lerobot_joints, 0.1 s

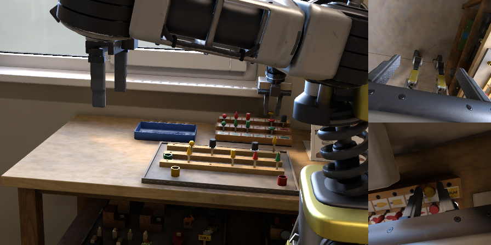R joints 80 103 -128 49 -57 47 -156, 91 -791 81, 1 -20 -98, -100 -7 0, 29. L joints 101 27 -86 104 -78 96 -102, 399 64 314, 0 0 -100, 0 -100 0, 110. Torso joints 460. Base. Camera 148 847 502, 14 -95 -28, -99 -16 4
{"right_j1.pos": 79.6, "right_j2.pos": 102.5, "right_j3.pos": -128.0, "right_j4.pos": 49.1, "right_j5.pos": -57.5, "right_j6.pos": 47.0, "right_j7.pos": -156.4, "right_grip.pos": 26, "left_j1.pos": 100.7, "left_j2.pos": 27.0, "left_j3.pos": -85.8, "left_j4.pos": 103.8, "left_j5.pos": -78.4, "left_j6.pos": 96.4, "left_j7.pos": -102.2, "left_grip.pos": 100, "t1.pos": 460.0, "forward.pos": 0.0, "left.pos": 0.0, "turn_left.pos": 0.0}

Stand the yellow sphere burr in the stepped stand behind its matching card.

{"right_j1.pos": 78.4, "right_j2.pos": 103.4, "right_j3.pos": -125.1, "right_j4.pos": 50.0, "right_j5.pos": -59.4, "right_j6.pos": 48.0, "right_j7.pos": -155.6, "right_grip.pos": 26, "left_j1.pos": 100.7, "left_j2.pos": 27.0, "left_j3.pos": -85.8, "left_j4.pos": 103.8, "left_j5.pos": -78.5, "left_j6.pos": 96.4, "left_j7.pos": -102.2, "left_grip.pos": 100, "t1.pos": 460.0, "forward.pos": 0.1, "left.pos": 0.0, "turn_left.pos": 0.0}
